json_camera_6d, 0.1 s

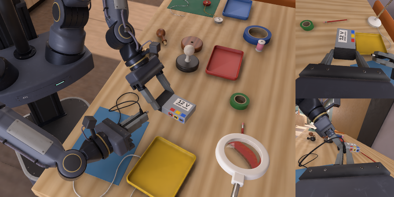R -17 52 762, 75 -50 44, 63 31 -72, 9. L 46 1 826, 56 81 20, -60 55 -58, 66. Camera 710, 0 -67 -74
{"right": {"position": [-0.017, 0.052, 0.762], "rotation": [-0.218, -0.811, -0.542, 0.626, 0.310, -0.716], "gripper": 0.009}, "left": {"position": [0.046, 0.001, 0.826], "rotation": [0.578, -0.207, -0.789, -0.597, 0.553, -0.582], "gripper": 0.066}}

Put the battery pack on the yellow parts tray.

{"right": {"position": [-0.007, 0.045, 0.768], "rotation": [-0.207, -0.814, -0.543, 0.623, 0.319, -0.715], "gripper": 0.000}, "left": {"position": [0.023, -0.009, 0.829], "rotation": [0.440, -0.197, -0.876, -0.721, 0.504, -0.475], "gripper": 0.045}}
